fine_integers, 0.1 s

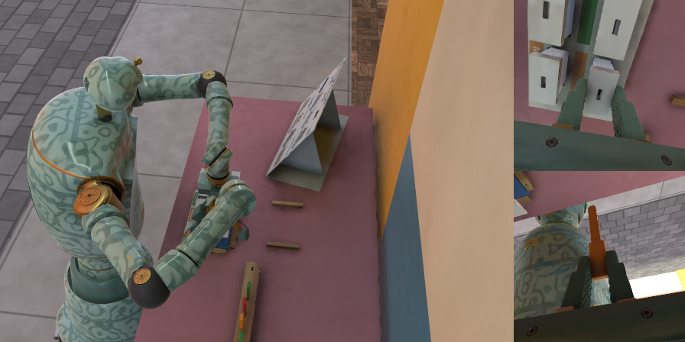R 317 -293 1054, -60 14 -79, -24 -97 0, 18. L 400 -92 934, -1 1 -100, 97 -22 -2, 28. Base. Camera 386 -1251 2244, 8 70 -71, 100 -10 1
31734,-29267,105450,-28808,3438,9895,1785,39974,-9247,93433,-24441,-19480,94,2842,0,0,0

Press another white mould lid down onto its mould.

31724,-29267,105456,-28814,3436,9890,0,39873,-9234,93084,-24512,-19537,-23,3842,4,-1,1
